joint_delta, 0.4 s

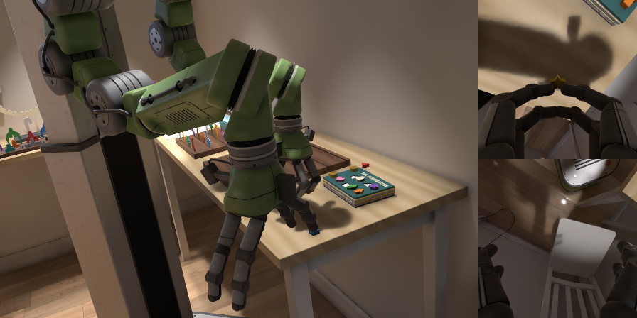R joints 27 -31 87 49 131 133 31, 415 -368 120, 0 0 -100, 29 96 0, 126, tips 19 -94 133, 18 94 134, -18 95 134, -18 -94 134. L joints -33 -33 66 66 47 -121 -128, 356 -9 40, -3 -10 -99, 92 -39 1, 8, tips 19 12 131, 18 -12 131, -18 -5 130, -18 5 130. Torso joints 732. Base. Camera 593 -839 454, -36 87 -34, 93 33 -16

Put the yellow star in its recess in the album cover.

Rt500500500i500500500m500499500r500500500 L665537501460497503554492t500492495i500513493m500511494r500489493 B500500500
